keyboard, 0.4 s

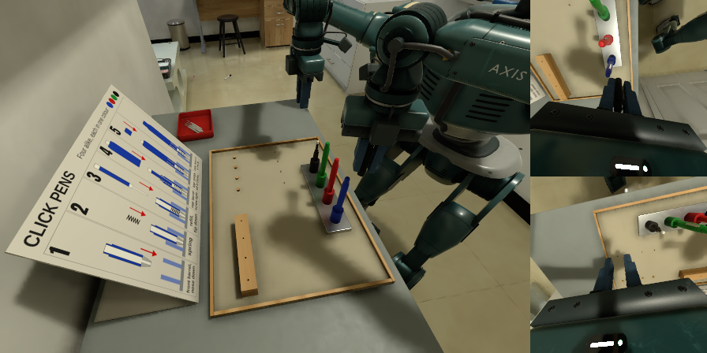R 86 318 584, -1 100 0, 21 0 -98, 20. L 170 306 323, 0 100 0, 98 0 -19, 15. Base. Camera 503, -2 72 70, 100 3 0

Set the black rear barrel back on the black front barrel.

R> a19 f3 w54 i3 q1 l15 L> a24 f1 w82 q15 x6
